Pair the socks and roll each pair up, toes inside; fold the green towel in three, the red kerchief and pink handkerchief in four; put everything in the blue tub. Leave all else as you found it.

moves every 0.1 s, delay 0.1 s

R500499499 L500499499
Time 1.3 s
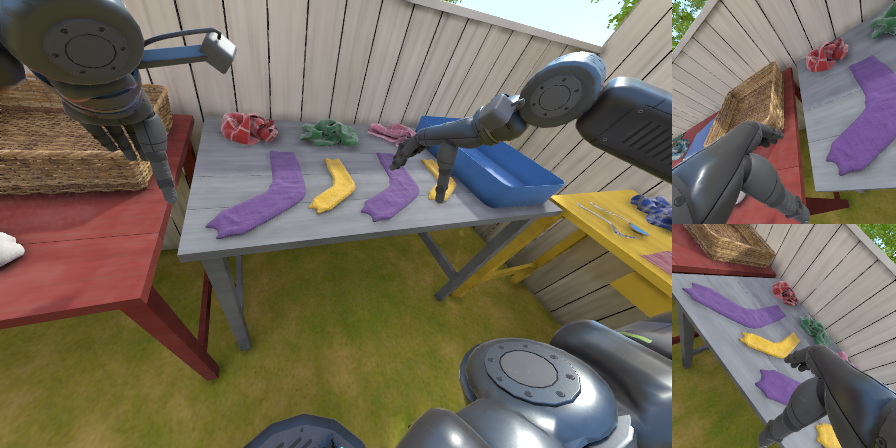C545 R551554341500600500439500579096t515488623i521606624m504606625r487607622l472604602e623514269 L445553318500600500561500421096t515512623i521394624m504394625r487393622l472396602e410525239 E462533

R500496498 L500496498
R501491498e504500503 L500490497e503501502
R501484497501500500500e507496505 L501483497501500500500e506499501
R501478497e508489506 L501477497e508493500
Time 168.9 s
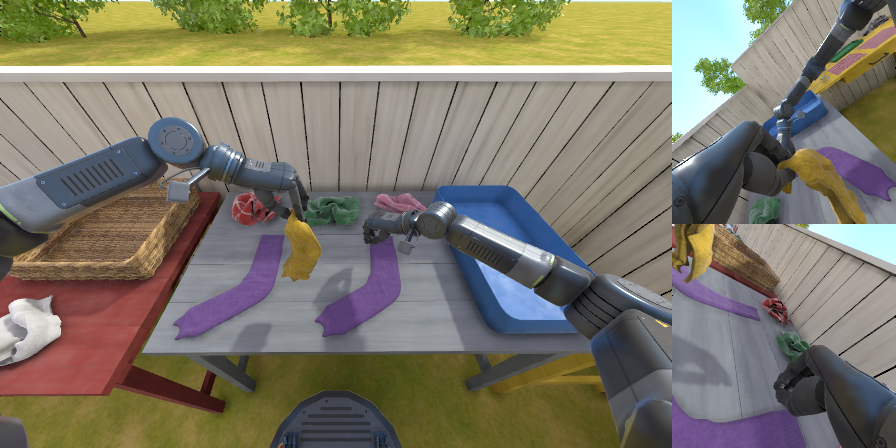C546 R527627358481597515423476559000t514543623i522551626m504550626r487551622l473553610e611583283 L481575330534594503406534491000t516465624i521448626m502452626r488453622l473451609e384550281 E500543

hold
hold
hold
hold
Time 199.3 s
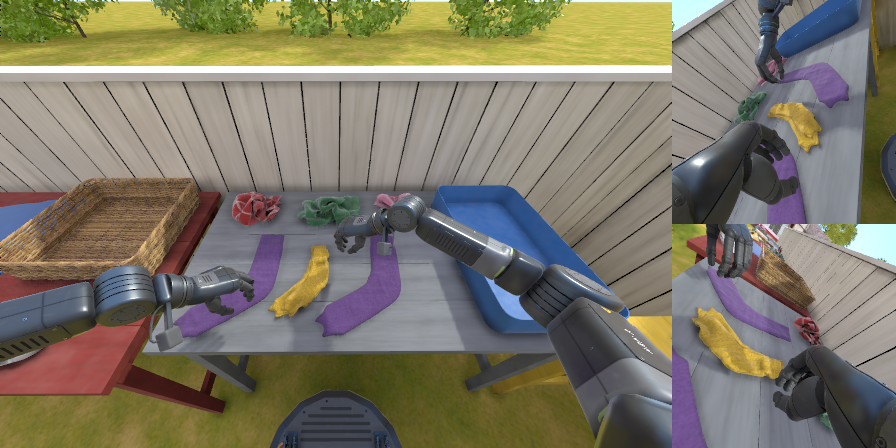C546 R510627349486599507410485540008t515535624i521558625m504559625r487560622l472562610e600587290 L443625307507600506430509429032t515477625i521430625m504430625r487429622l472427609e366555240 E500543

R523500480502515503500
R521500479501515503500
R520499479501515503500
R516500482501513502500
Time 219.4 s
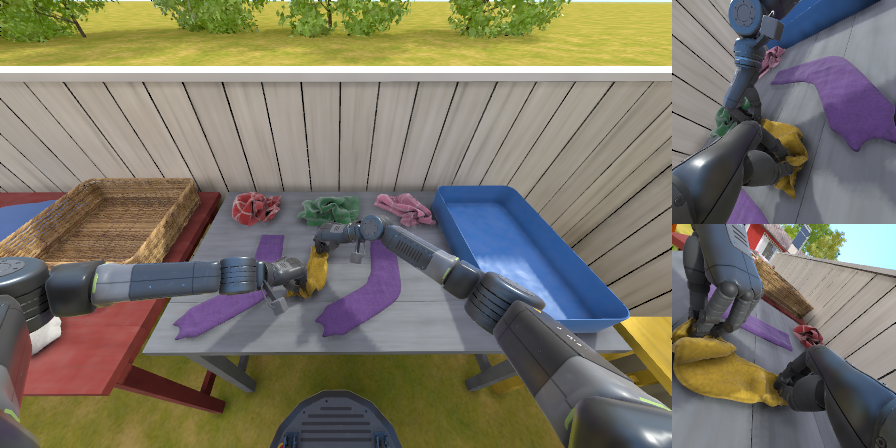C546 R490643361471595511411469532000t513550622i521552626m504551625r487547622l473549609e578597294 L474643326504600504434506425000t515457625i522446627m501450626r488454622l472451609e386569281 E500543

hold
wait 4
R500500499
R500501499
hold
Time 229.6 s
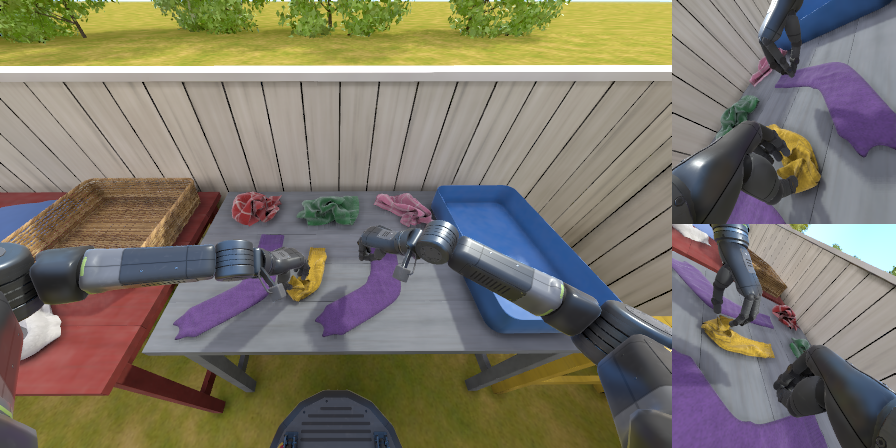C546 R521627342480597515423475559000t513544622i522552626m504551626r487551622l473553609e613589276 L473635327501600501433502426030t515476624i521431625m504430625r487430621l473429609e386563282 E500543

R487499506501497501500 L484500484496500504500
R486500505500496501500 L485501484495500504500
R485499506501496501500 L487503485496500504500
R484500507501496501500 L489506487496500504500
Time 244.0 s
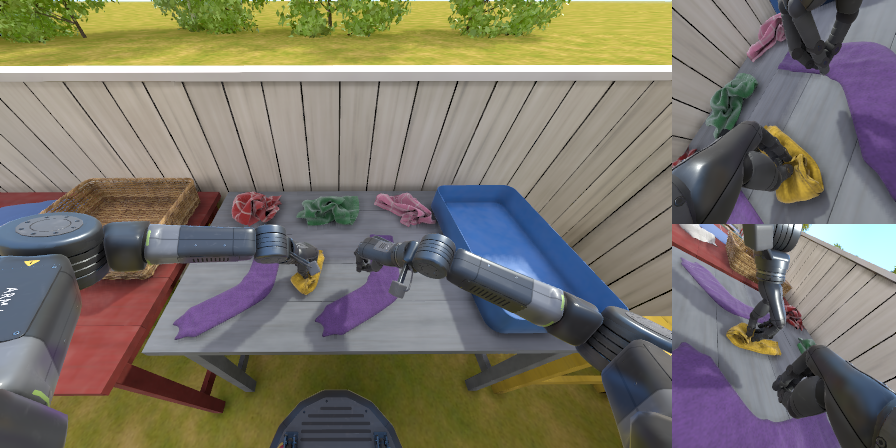C546 R519630336481597515423476559000t513545621i523550626m504551626r487551622l472553609e614591274 L480642337493599489448487416000t515458623i520442626m504443625r487445622l472444610e401562295 E500543

L501499501506500496500t500515501i500494500m500494501r500494499l501494499
L501499500506500496500t500510500m500499500r500497500
L501498500506500496500t500506500i500501500
L500498500505500497500t500503500
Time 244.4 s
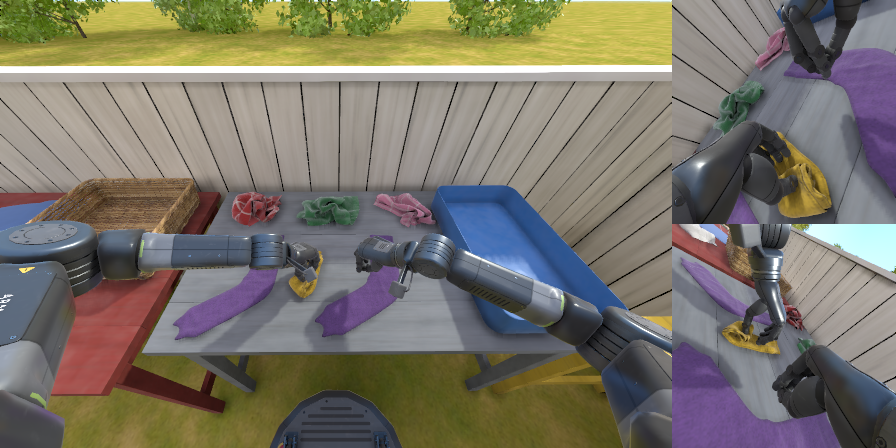C546 R519631336481597515423476559000t513545621i523550626m504551626r487551622l472553609e614591274 L480642339499600498447498415029t515476624i521433625m504432625r487434621l473432609e398565293 E500543

L500497500505500497500t500500501
L501494499t500499501
Ri500501500 L500490499502501498500t500497501
L498484497503502498500t500497500
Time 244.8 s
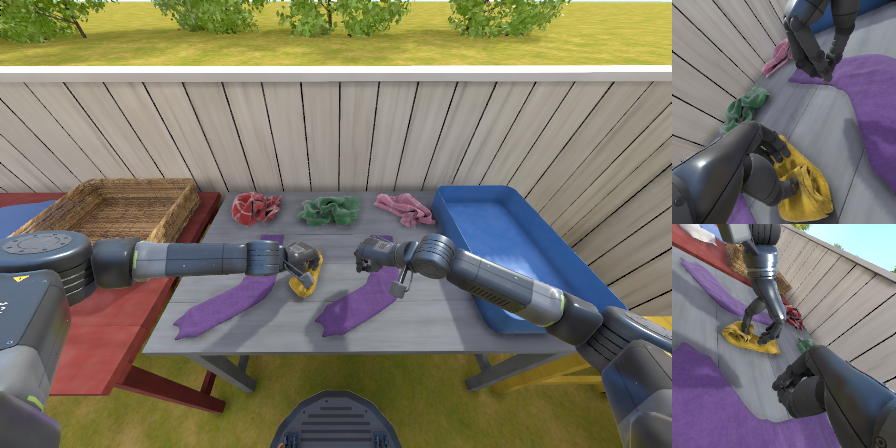C546 R519631336481597515423476559000t513545621i523550626m504551626r487551622l472553609e614591274 L481641339502600504447505415030t515478625i521434625m504434625r487433622l473431609e396567291 E500543

L496483494502503499500t500496500
L497488495501503500500
Ri500503501 Lt500497500
hold
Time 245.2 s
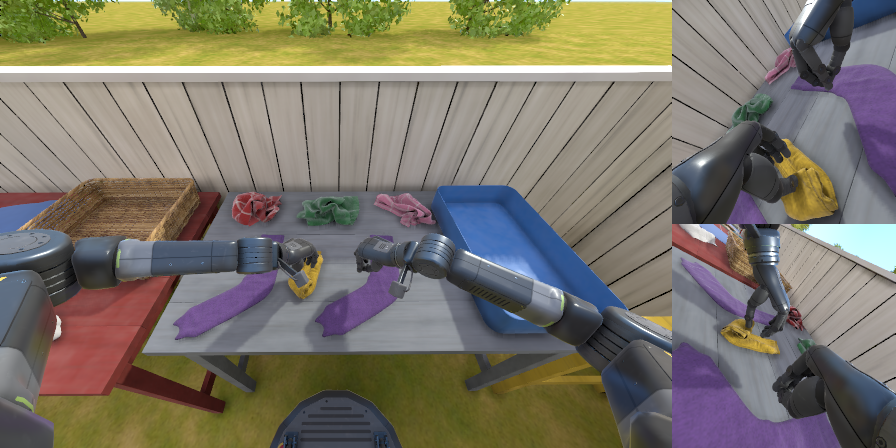C546 R519631336481597515423476559000t512544621i523548625m504551626r487551622l472553609e614591274 L480635338504600507445508417026t515474625i521434625m504434625r487433622l473431609e393564289 E500543

hold
hold
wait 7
L500498496502502498500t500502500i500498500m500498500r500498500l500498500
L498497491503504497500t500503500i500497500m500497500r500497500l500497500
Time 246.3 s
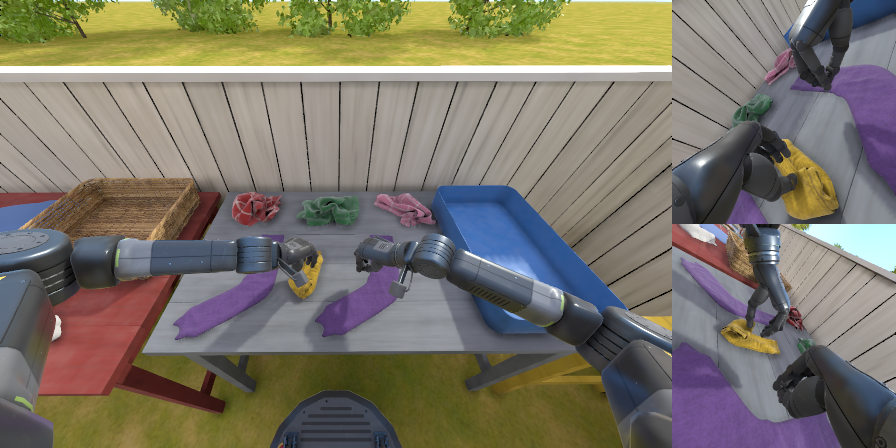C546 R519631336481597515423476559000t513545621i523550626m504551626r487551622l472553609e614591274 L480635338504600507444508417024t515472625i521434625m504434625r487433622l473431609e393564289 E500543

L496497487505506496500
L494498484507508495500
L491500483507509494500
L489502483506508494500
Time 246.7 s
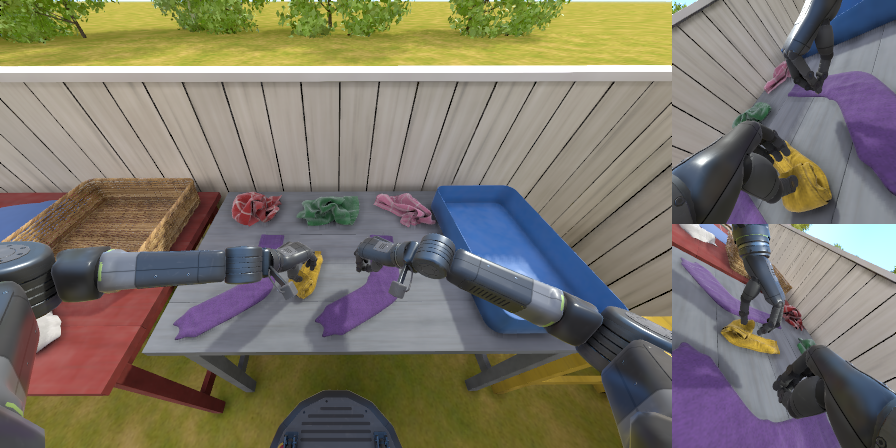C546 R519631336481597515423476559000t513545621i523550626m504551626r487551622l472553609e614591274 L479634334510599513438517423030t515475625i521431625m504431625r487430622l473428609e388566283 E500543

L488505484506506494500
L488509486505505494500
R500499499 L491514491504504495500
L496517497503502497500
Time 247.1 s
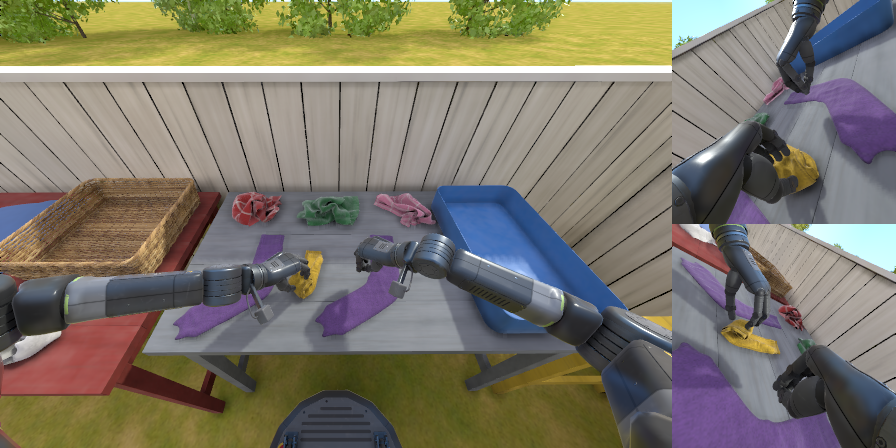C546 R519631336481597515423476559000t513545621i523550626m504551626r487551622l472553609e614591274 L475636328520596520433529432030t515475625i521431625m504431625r487430622l473428609e380570273 E500543

Ri500501500 L501515501502501498500
L504510502
L503505501
hold
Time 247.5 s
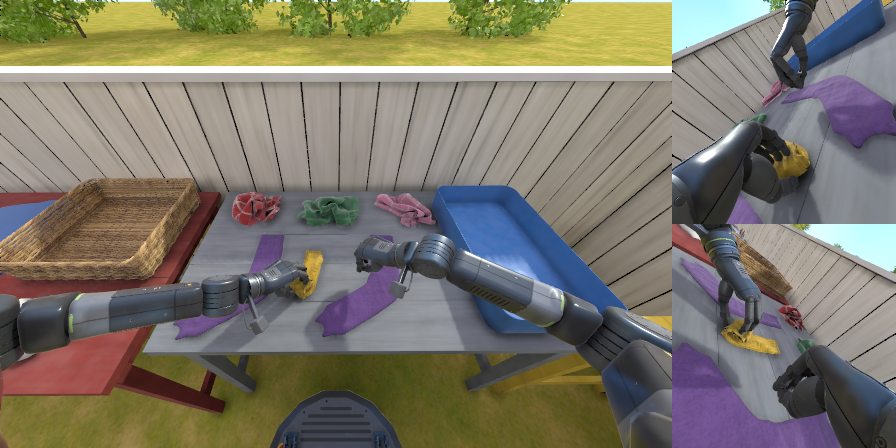C546 R519631336481597515423476559000t512544621i522549625m504551626r487551622l472553609e614591274 L474643327524594523432533434030t515475625i521431625m504431625r487430622l473428609e380575270 E500543

Rt500499500
Ri501502501
hold
Rm500499500
Lt500494500i500505500m500505500r500505500l500505500
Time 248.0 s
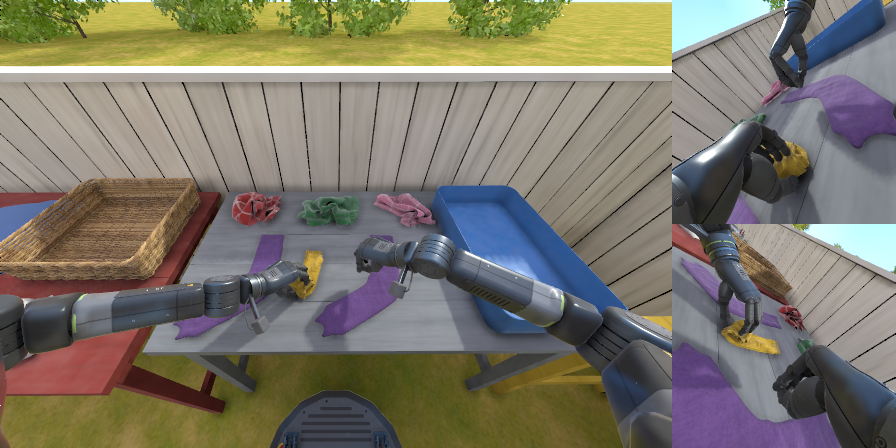C546 R519631336481597515423476559000t512544621i523550626m504551626r487551622l472553609e614591274 L474643328524594523433533434030t515475625i521431625m504431625r487430622l473428609e380576270 E500543

Rt499500500 L501499501501500500500
Rm500499499 L501499502502500499500t500494500i500505500m500505500r500506500l500505500
L501500501503500498500t500495500i500506500m500505500r500506500l500505500
L501500500503500497500t500495500m500505500r500506500l500505500
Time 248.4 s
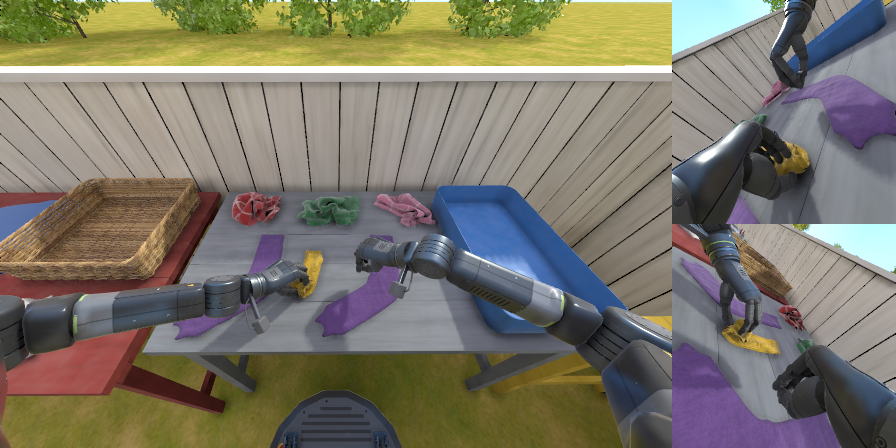C546 R519631336481597515423476559000t512544621i523550626m504551626r487551622l472553609e614591274 L475643328525594524433534434020t515470625i521435626m504435625r487435622l473433609e380577270 E500543

Ri499500500 L502500501503500496500t500495500i500506500m500505500r500506500l500505500
L501501501503500496500t500494500i500506500m500505500r500506500l500505500
L501501501504500497500t500494500i500507500m500505500r500506500l500505500
L501501501504500497500t500493499i500507499m500506499r500506499l500505500
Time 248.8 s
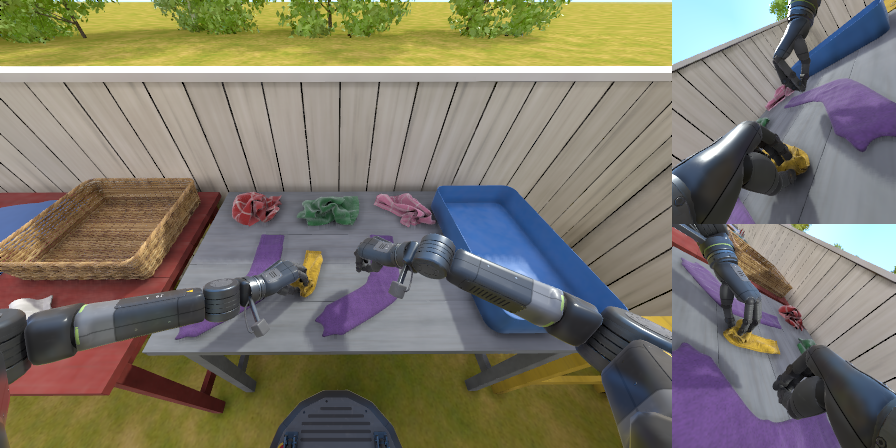C546 R519630336481597515423476559000t512544621i523550626m504551626r487551622l472553609e614591274 L475643329529591528435541436010t515466625i521440626m504440626r487442622l472439609e380581266 E500543

L502502501503500497500t500492499i500509499m500506499r500507499l500505500
L501502501503500497500i500509498m500506499r500506500l500505500
L501502501502499497500t500495499i499507499m500506500r501506500l500505500
Li499503498m500507499l500505500
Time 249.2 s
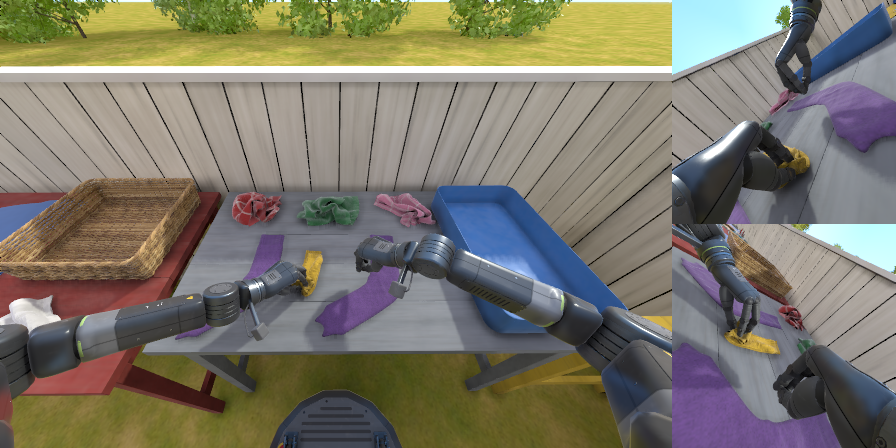C546 R519630336481597515423476559000t512544621i522550626m504551626r487551622l472553609e614591274 L476643330533588533436547438005t515464626i522445627m504444626r487449622l472445609e380585263 E500543

Ri500499499 Lt500493498i499505498m501502499l500504500
L500503500500500500500t501479493i499512496m501505497
Lt503467486i498519493m501508495
L500502500t505459479i497524489m501512494
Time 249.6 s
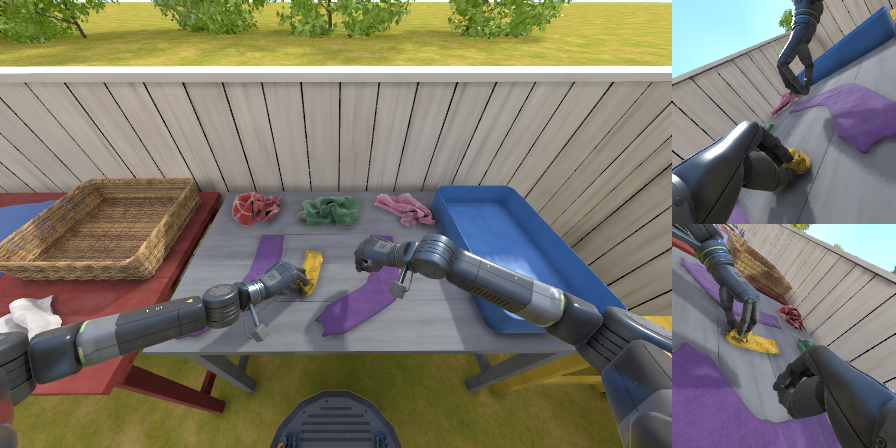C546 R519630336481597515423476559000t512544621i522550625m504551626r487551622l472553609e614591274 L476643330535587534438548439004t515464626i522445627m504445626r488452622l472451609e381587261 E500543

Ri499499500
Lt506461480i500525489
hold
hold
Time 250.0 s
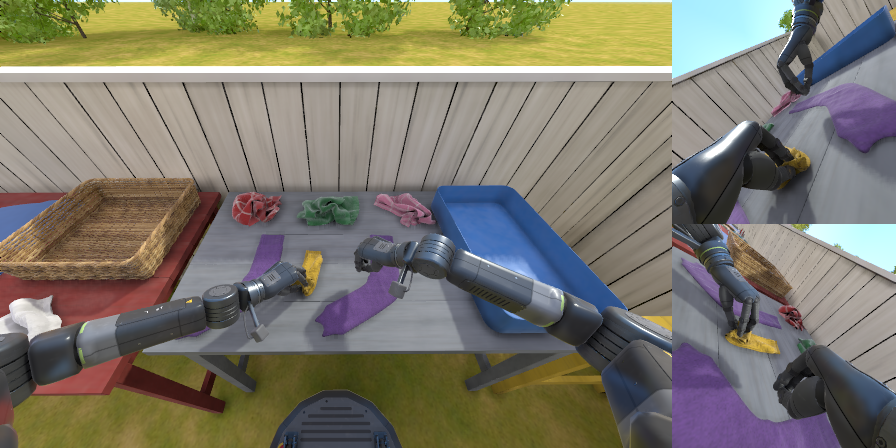C546 R519630336481597515423476559000t512544621i522550625m504551626r487551622l472553609e614591274 L476643330535587534438549439002t516462625i522445627m504445626r488452622l472451609e381587261 E500543

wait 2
L502500501497499502500e501490512
L502497502495499505500
L503495504492498508500
L503493504489497510500
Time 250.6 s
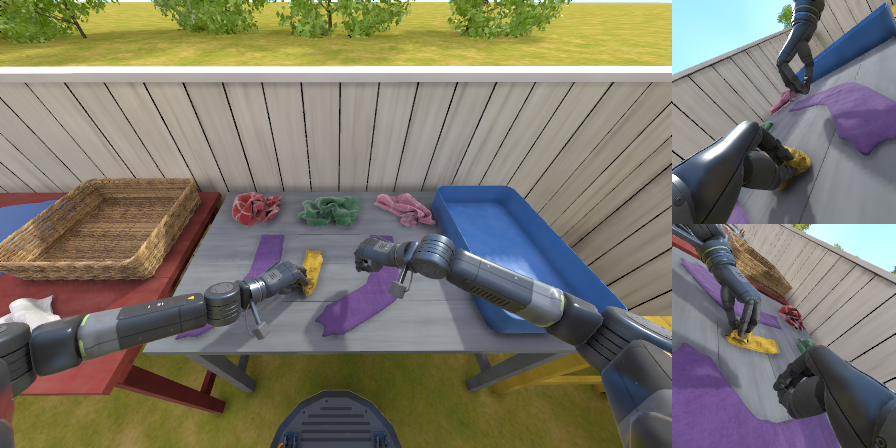C546 R519630336481597515423476559000t512544621i522550625m504551626r487551622l472553609e614591274 L476643330533589532437546437002t516462625i522445627m504445626r488452622l472451609e381583265 E500543

L503492505488496512500
L503492505488496512500t504461480
L503491505488495511500
Ri500498499 L503491505488494510500
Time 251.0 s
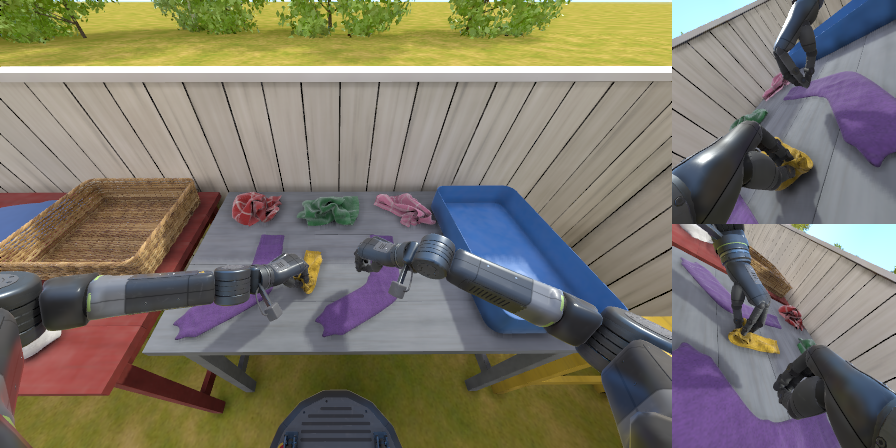C546 R519631336481597515423476559000t512544621i522550625m504551626r487551622l472553609e614591274 L477640332516597518435524428001t516462625i522445627m504446626r488453622l472451609e385571279 E500543

L503492505488494510500
L503493505488494509500
L503494506489494509500
Ri499499500 L503496506488494509500e525481522
